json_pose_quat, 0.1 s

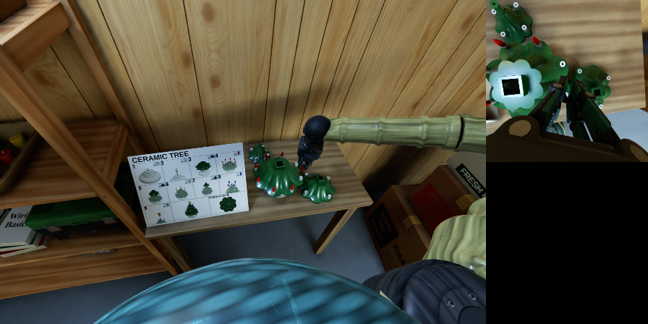R 597 -452 166, 21 -13 -97, -56 -83 -1, 11. Base. Head -19 49. Camera 123 -27 849, 62 -21 -76, -32 -95 0
{"arm": {"position": [0.597, -0.452, 0.166], "rotation": [0.031, 0.949, -0.289, 0.119], "gripper": 0.011}, "base": [0.000, 0.000, 0.000], "head": [-0.328, 0.861]}

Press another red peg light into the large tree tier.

{"arm": {"position": [0.592, -0.454, 0.164], "rotation": [0.036, 0.949, -0.290, 0.115], "gripper": 0.000}, "head": [-0.325, 0.860]}
